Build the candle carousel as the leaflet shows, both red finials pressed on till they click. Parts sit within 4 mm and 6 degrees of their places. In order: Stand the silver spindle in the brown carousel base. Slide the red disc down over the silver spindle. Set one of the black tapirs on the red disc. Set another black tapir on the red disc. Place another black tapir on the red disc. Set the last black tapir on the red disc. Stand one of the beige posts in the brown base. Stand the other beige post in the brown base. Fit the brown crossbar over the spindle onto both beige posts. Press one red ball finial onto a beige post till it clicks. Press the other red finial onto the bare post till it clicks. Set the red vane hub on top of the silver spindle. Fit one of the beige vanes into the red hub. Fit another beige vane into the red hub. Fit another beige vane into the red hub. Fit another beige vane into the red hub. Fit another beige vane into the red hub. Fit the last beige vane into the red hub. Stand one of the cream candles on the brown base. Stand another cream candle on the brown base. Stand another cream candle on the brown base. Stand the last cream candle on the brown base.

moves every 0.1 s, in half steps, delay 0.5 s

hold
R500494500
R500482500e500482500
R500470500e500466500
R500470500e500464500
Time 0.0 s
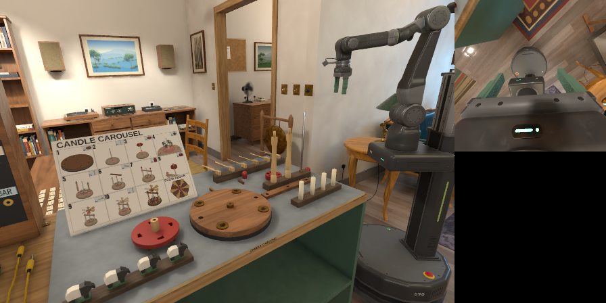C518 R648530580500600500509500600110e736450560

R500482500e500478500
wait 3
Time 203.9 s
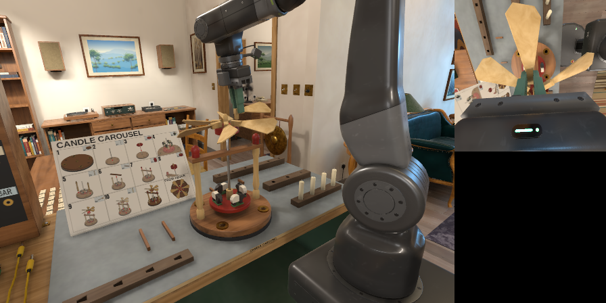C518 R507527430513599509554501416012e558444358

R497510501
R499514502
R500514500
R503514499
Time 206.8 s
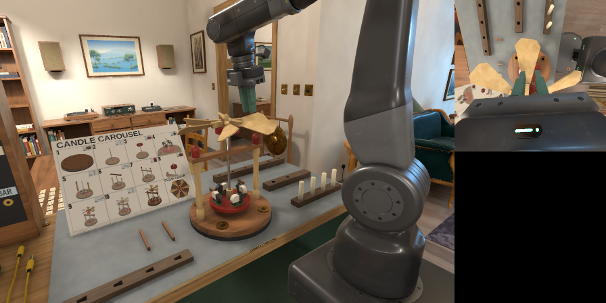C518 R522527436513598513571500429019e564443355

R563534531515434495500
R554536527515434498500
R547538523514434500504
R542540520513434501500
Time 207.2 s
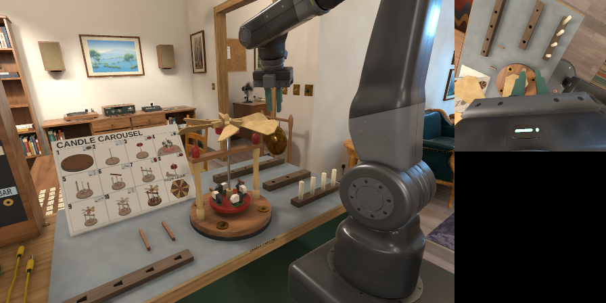C518 R542530445508596526594501467024e570443349

R539540517514436504500
R538540515513438506500
R535542513511438505504
R533544511510436506500
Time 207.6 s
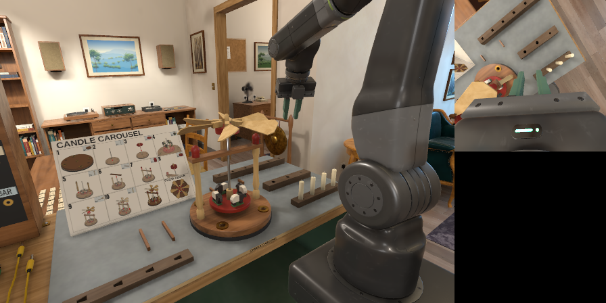C518 R554538451493593536599500517028e571443348

R534546510509436508500
R537548509508438510500
R538550507508438510500
R541552507507438511500
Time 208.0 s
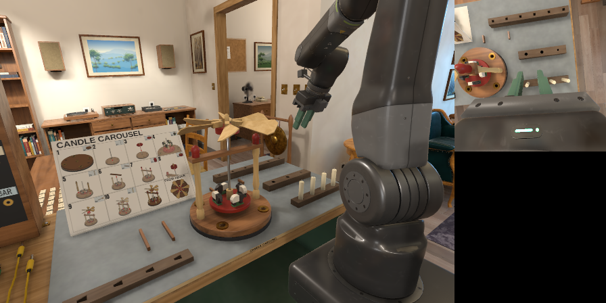C518 R563548454472589537580501560032e570443356

R547556508505438510503
R556562509502440511500
R563564509501444510500
R570564513501452510500
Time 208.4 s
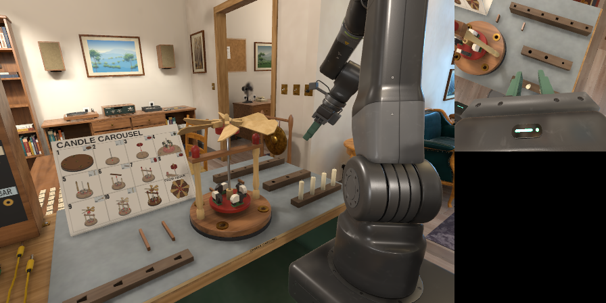C518 R571558456451584524544501590032e576447377

R575560517500458507500
R578554519498464506500
R571544519500474504500
R556532516501484503500
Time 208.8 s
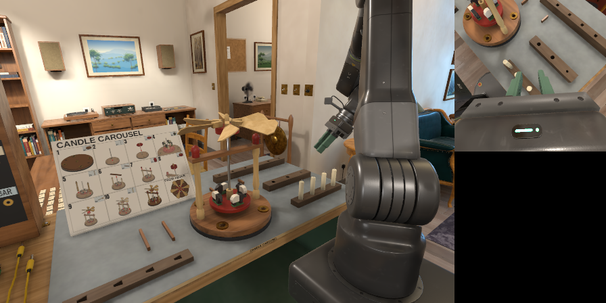C518 R583572459438578500500501600035e588459401

R536520511500492500500
R515508502
hold
R499498497
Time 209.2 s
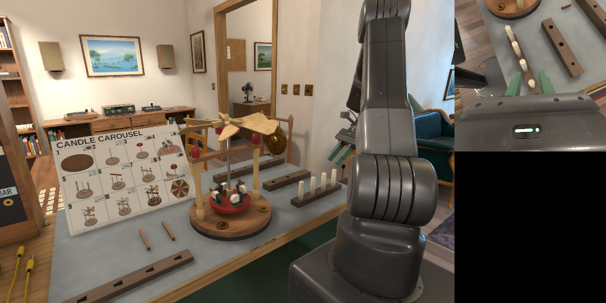C518 R600584463436575482473500596035e600474418

hold
R493506496
R479520492502500501500
R470532488
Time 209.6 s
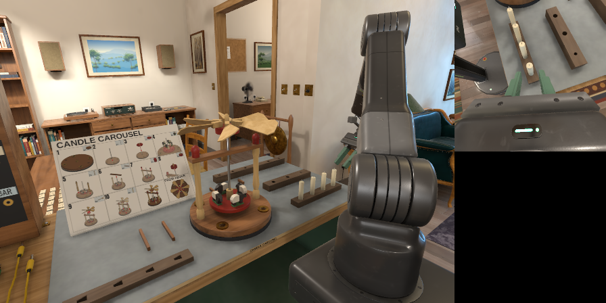C518 R605587465436574479469500595035e603479421

R468534487
R471530489
R479522492
R487512494500500500465
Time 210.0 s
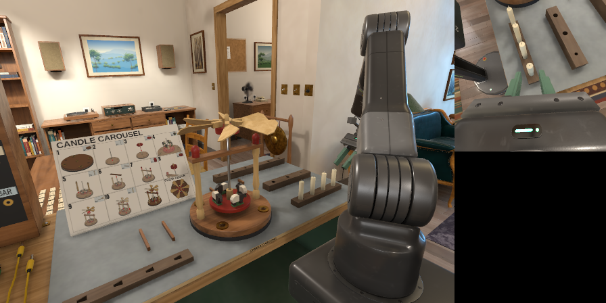C518 R603589464436574480470500595035e602479422

R495504497
hold
hold
hold
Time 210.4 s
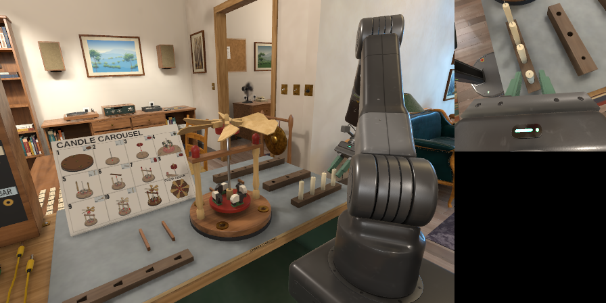C518 R597596462436574480469500595035e600481424

hold
hold
hold
R499490497
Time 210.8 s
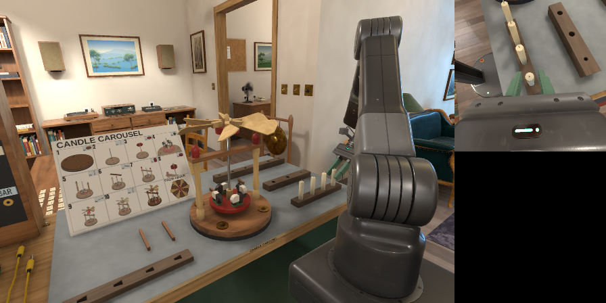C518 R597597462436574480470500595015e600481424

R499472497
R497460498
R492462497
R475468498
R447474497500498500500
R421480495500494500500
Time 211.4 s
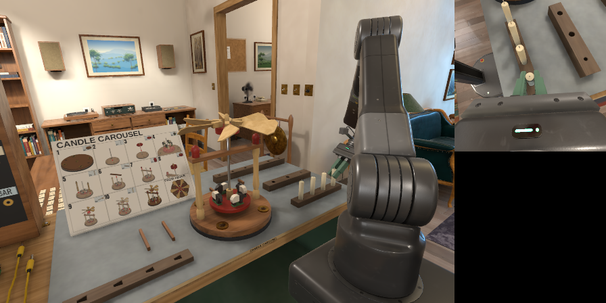C518 R597595462436574480470500595015e600479423

R405484489500490500500
R399488488500486500500
R398490485500480500500
R398494482502474501500
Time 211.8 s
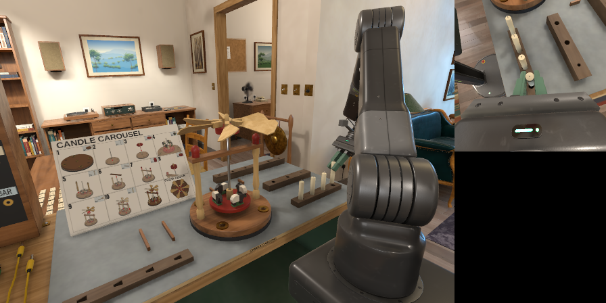C518 R593587462436574480469500595015e595474420

R398496478502468501500
R401498477500464500500
R401500477500462500500
R401502477500460500500
